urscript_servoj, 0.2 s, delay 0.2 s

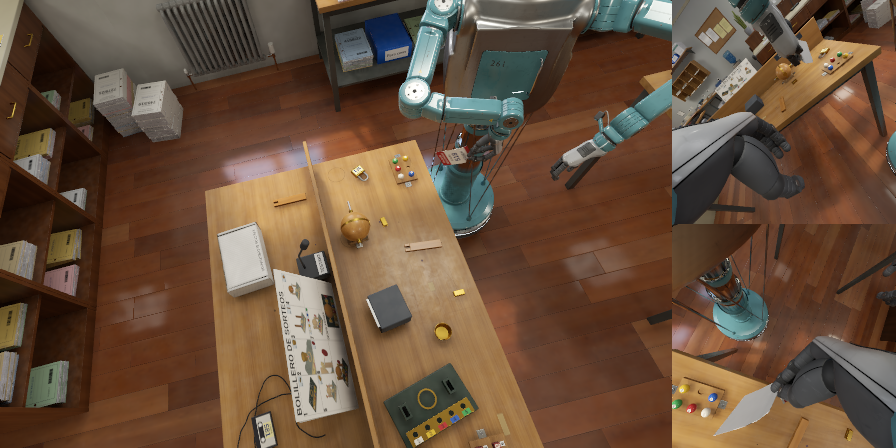R joints 76 19 -87 104 74 -99 -5, 348 -100 237, 0 -71 -71, 0 71 -71, 0, tips 11 45 122, 20 44 123, 3 52 124. L joints 115 52 -145 117 -85 15 170, 394 196 218, 0 0 -100, -47 88 0, 39, tips 15 -20 124, 21 -74 125, 4 -74 125. Torso joints 488. Base. Camera 1172 -366 1311, -43 -14 -89, -12 99 -10
servoj([1.3223, 0.3280, -1.5242, 1.8225, 1.2969, -1.7330, -0.0825]) # right
rq_move(255) # right
set_thumb([0.011, 0.045, 0.122]) # right
set_index([0.020, 0.044, 0.123]) # right
set_middle([0.003, 0.052, 0.124]) # right
servoj([2.0072, 0.9009, -2.5291, 2.0361, -1.4835, 0.2589, 2.9686]) # left
rq_move(150) # left
set_thumb([0.015, -0.020, 0.124]) # left
set_index([0.021, -0.074, 0.125]) # left
set_middle([0.004, -0.074, 0.125]) # left
set_torso([0.488])
set_base([0.000, 0.000, 0.0000])

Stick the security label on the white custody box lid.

servoj([1.3221, 0.3270, -1.5239, 1.8167, 1.2973, -1.7316, -0.0869]) # right
set_thumb([0.022, 0.059, 0.116]) # right
set_index([0.020, 0.037, 0.120]) # right
set_middle([0.005, 0.041, 0.118]) # right
servoj([2.0023, 0.9002, -2.5236, 2.0302, -1.4713, 0.2625, 2.9564]) # left
set_thumb([0.015, -0.019, 0.124]) # left
set_base([-0.057, -0.032, 0.0515])
